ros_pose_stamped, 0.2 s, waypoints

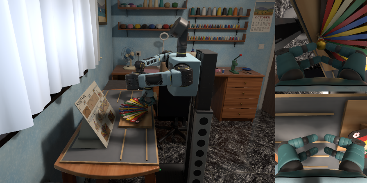R 324 -332 112, 0 0 -100, 0 100 0, 13, tips 19 -15 109, 19 14 109, -19 15 109, -19 -15 109. L 259 -67 79, 0 0 -100, 96 -28 0, 17, tips 19 17 108, 19 -17 109, -19 -6 108, -19 6 108. Base. Camera 290 1299 662, 3 -95 -32, -100 -3 1
right_pose: {position: {x: 0.3245, y: -0.3318, z: 0.1125}, orientation: {x: 0.000, y: -1.000, z: -0.001, w: 0.001}}
right_gripper: {position: 0.0128}
right_thumb: {thumb_x: 0.0186, thumb_y: -0.0145, thumb_z: 0.1089}
right_index: {index_x: 0.0186, index_y: 0.0145, index_z: 0.1091}
right_middle: {middle_x: -0.0186, middle_y: 0.0147, middle_z: 0.1094}
right_ring: {ring_x: -0.0186, ring_y: -0.0148, ring_z: 0.1087}
left_pose: {position: {x: 0.2589, y: -0.0666, z: 0.0787}, orientation: {x: -0.801, y: -0.598, z: 0.000, w: 0.000}}
left_gripper: {position: 0.0173}
left_thumb: {thumb_x: 0.0186, thumb_y: 0.0166, thumb_z: 0.1084}
left_index: {index_x: 0.0186, index_y: -0.0168, index_z: 0.1090}
left_middle: {middle_x: -0.0186, middle_y: -0.0057, middle_z: 0.1079}
left_ring: {ring_x: -0.0186, ring_y: 0.0059, ring_z: 0.1079}
base: {forward: 0.0000, left: 0.0000, turn_left: 0.000}

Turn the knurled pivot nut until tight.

right_pose: {position: {x: 0.3244, y: -0.3311, z: 0.1128}, orientation: {x: -0.002, y: -1.000, z: 0.000, w: 0.004}}
right_gripper: {position: 0.0124}
right_thumb: {thumb_x: 0.0186, thumb_y: -0.0145, thumb_z: 0.1088}
right_index: {index_x: 0.0186, index_y: 0.0147, index_z: 0.1092}
right_middle: {middle_x: -0.0186, middle_y: 0.0149, middle_z: 0.1095}
right_ring: {ring_x: -0.0186, ring_y: -0.0143, ring_z: 0.1088}
left_pose: {position: {x: 0.2492, y: -0.0595, z: 0.0773}, orientation: {x: -0.952, y: -0.305, z: 0.000, w: 0.001}}
left_gripper: {position: 0.0029}
left_thumb: {thumb_x: 0.0186, thumb_y: 0.0129, thumb_z: 0.1065}
left_index: {index_x: 0.0186, index_y: -0.0102, index_z: 0.1057}
left_middle: {middle_x: -0.0186, middle_y: -0.0016, middle_z: 0.1046}
left_ring: {ring_x: -0.0186, ring_y: 0.0018, ring_z: 0.1046}
base: {forward: 0.0000, left: 0.0001, turn_left: 0.000}
